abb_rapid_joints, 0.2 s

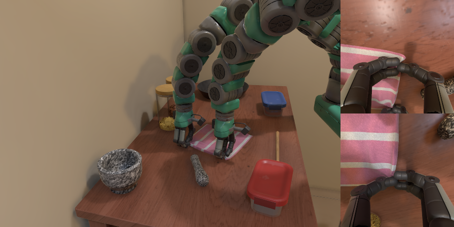R joints -12 18 -3 19 4 17 -49, 676 -50 4, 0 0 -100, 47 88 0, 0, tips 0 -8 129, 12 2 130, -12 1 130. L joints -38 12 24 26 -56 15 -67, 540 21 4, 0 0 -100, 46 89 0, 0, tips 0 8 129, 12 -3 130, -12 -4 130. Camera 607 798 520, 13 -90 -41, -99 -11 -6
T_ROB_R: MoveAbsJ [-11.6,18.0,-2.9,18.5,4.2,17.3,-48.6], vmax, fine, tool0;
T_ROB_R: g_MoveTo 0.0;
T_ROB_R: Set_thumb [0.0,-8.0,129.1];
T_ROB_R: Set_index [11.5,1.7,130.3];
T_ROB_R: Set_middle [-11.5,1.1,130.0];
T_ROB_L: MoveAbsJ [-38.0,12.0,24.1,25.6,-56.3,15.4,-66.8], vmax, fine, tool0;
T_ROB_L: g_MoveTo 0.0;
T_ROB_L: Set_thumb [0.0,8.1,129.3];
T_ROB_L: Set_index [11.5,-3.4,129.9];
T_ROB_L: Set_middle [-11.5,-4.0,130.0];

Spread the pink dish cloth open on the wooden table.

T_ROB_R: MoveAbsJ [-11.6,18.0,-2.8,18.6,4.2,17.2,-48.6], vmax, fine, tool0;
T_ROB_R: g_MoveTo 0.3;
T_ROB_R: Set_thumb [0.0,-7.0,127.1];
T_ROB_R: Set_index [11.5,2.7,129.3];
T_ROB_R: Set_middle [-11.5,3.1,129.0];
T_ROB_L: MoveAbsJ [-38.0,12.0,24.1,25.6,-56.3,15.4,-66.7], vmax, fine, tool0;
T_ROB_L: Set_thumb [0.0,7.1,127.3];
T_ROB_L: Set_index [11.5,-4.4,128.8];
T_ROB_L: Set_middle [-11.5,-4.9,128.9];
